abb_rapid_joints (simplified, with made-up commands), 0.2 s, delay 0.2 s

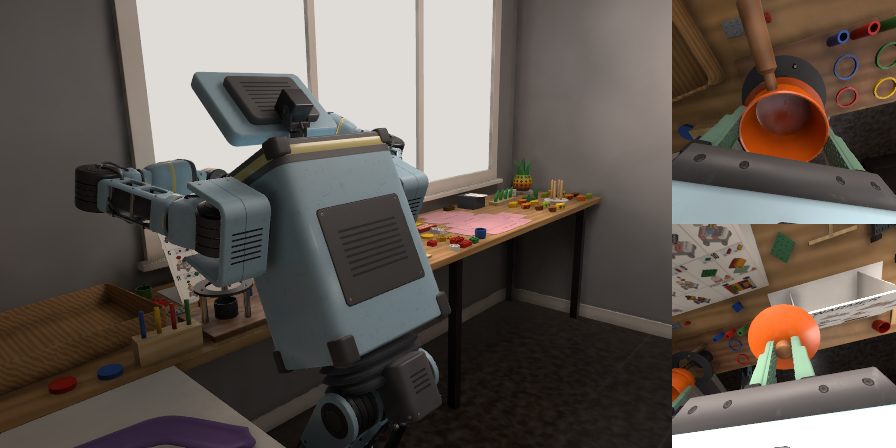R joints 136 53 -89 86 -78 109 -142, 518 -355 342, 0 0 -100, -4 -100 0, 21. L joints 128 26 -96 117 101 -84 61, 393 67 201, 0 0 -100, -47 -89 0, 98. Torso joints 428. Base. Camera -827 743 584, 72 -66 -22, -68 -73 -4
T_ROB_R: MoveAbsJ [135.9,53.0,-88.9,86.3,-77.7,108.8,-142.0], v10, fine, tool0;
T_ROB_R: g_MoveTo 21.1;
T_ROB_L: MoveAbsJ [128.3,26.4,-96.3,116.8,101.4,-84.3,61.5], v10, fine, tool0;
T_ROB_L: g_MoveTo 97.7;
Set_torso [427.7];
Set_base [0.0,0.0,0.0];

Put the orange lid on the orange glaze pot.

T_ROB_R: MoveAbsJ [136.0,53.0,-88.9,86.4,-77.6,108.8,-141.9], v10, fine, tool0;
T_ROB_R: g_MoveTo 16.0;
T_ROB_L: MoveAbsJ [124.6,25.9,-98.7,117.3,96.6,-81.8,62.3], v100, fine, tool0;
T_ROB_L: g_MoveTo 92.1;
Set_base [0.0,-0.2,0.0];
